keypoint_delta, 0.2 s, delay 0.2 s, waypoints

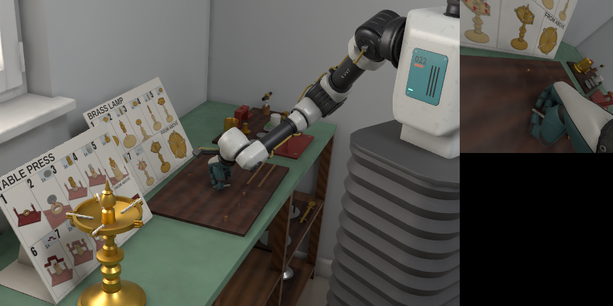R 2 825 1538, 2 100 -2, -31 2 95, 5, tips 18 33 106, 18 61 108, 7 44 74, -10 41 66, -22 39 59. Base. Camera 834, 2 41 91, 100 -5 0

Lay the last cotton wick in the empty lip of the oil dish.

R500501500499500505501500496t500505500i500493500m500500500r500500501l500500500 B500500500
